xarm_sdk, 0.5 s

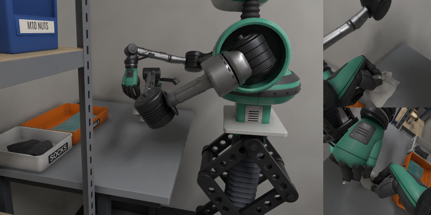R 475 -237 146, -14 -38 -91, -6 92 -38, 4, tips 17 31 125, 22 49 125, 6 51 127, -12 47 122, -28 49 109. L 386 -241 149, 14 -36 -92, -6 93 -37, 6, tips 13 -31 126, 21 -51 126, 3 -52 126, -13 -50 123, -28 -50 109. Base. Camera 106 942 470, 20 -94 -29, -97 -22 5
right.set_servo_cartesian([474.7, -236.8, 146.1, -157.6, -8.5, 180.0])
right.set_gripper_position(35)
right.move_thumb(17.1, 31.0, 124.9)
right.move_index(21.7, 48.6, 125.1)
right.move_middle(5.8, 51.2, 126.6)
right.move_ring(-12.5, 47.3, 121.9)
right.move_little(-27.9, 49.1, 109.1)
left.set_servo_cartesian([385.9, -240.7, 148.5, -158.2, 6.4, -173.9])
left.set_gripper_position(55)
left.move_thumb(13.3, -30.5, 125.6)
left.move_index(21.1, -51.1, 125.9)
left.move_middle(3.3, -52.5, 126.1)
left.move_ring(-13.3, -49.8, 122.8)
left.move_little(-27.8, -50.2, 109.3)
base.move(0.0, 0.0, 0.0)

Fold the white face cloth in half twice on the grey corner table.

right.set_servo_cartesian([474.3, -158.0, 106.8, -157.5, -8.2, 180.1])
right.set_gripper_position(0)
right.move_thumb(20.7, 72.2, 104.7)
right.move_index(17.8, 26.4, 113.3)
right.move_middle(4.9, 38.0, 119.8)
right.move_little(-27.8, 49.6, 109.0)
left.set_servo_cartesian([384.4, -161.2, 108.6, -158.3, 6.3, -173.8])
left.set_gripper_position(0)
left.move_thumb(16.5, -52.2, 118.9)
left.move_index(20.3, -41.1, 122.2)
left.move_middle(4.1, -46.5, 123.2)
left.move_ring(-12.4, -47.2, 121.6)
left.move_little(-27.7, -49.6, 109.1)
